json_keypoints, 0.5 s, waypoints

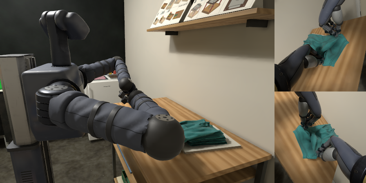R 429 -55 908, 8 1 -100, 84 54 7, 0, tips 12 41 125, 21 49 125, 6 54 127, -12 47 121, -27 49 109. L 425 82 908, 9 0 -100, -86 51 -7, 0, tips 15 -45 125, 23 -56 127, 5 -45 124, -13 -47 122, -28 -49 109. Base. Camera 204 -758 1300, 19 95 -26, 98 -20 -1
{"right": {"points": [419.2, -55.8, 1027.2, 420.9, -60.5, 906.9, 437.6, -49.6, 908.4], "thumb": [12.2, 40.7, 124.7], "index": [21.5, 48.6, 125.1], "middle": [6.0, 53.9, 126.8], "ring": [-12.0, 47.2, 121.1], "little": [-27.2, 48.9, 109.0]}, "left": {"points": [415.0, 81.2, 1027.4, 416.8, 86.9, 907.1, 434.0, 76.6, 908.6], "thumb": [15.1, -45.4, 124.9], "index": [22.7, -55.8, 127.2], "middle": [5.3, -45.0, 124.4], "ring": [-12.5, -47.3, 121.8], "little": [-27.9, -49.5, 109.2]}, "base": [0.0, 0.0, 0.000]}

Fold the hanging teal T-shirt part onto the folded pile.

{"right": {"points": [441.8, -55.3, 1064.0, 440.5, -60.0, 943.7, 457.3, -49.1, 944.8], "thumb": [20.8, 82.2, 100.8], "index": [18.5, 26.7, 113.9], "middle": [4.5, 39.0, 119.0], "ring": [-12.0, 47.3, 121.2], "little": [-27.2, 48.8, 109.0]}, "left": {"points": [437.0, 81.4, 1063.7, 436.3, 87.1, 943.4, 453.4, 76.9, 944.4], "thumb": [20.8, -87.1, 101.0], "index": [18.4, -26.5, 113.8], "middle": [4.8, -35.7, 118.9], "ring": [-12.5, -47.7, 121.7], "little": [-27.9, -49.4, 109.2]}, "base": [0.1, 0.0, 0.001]}
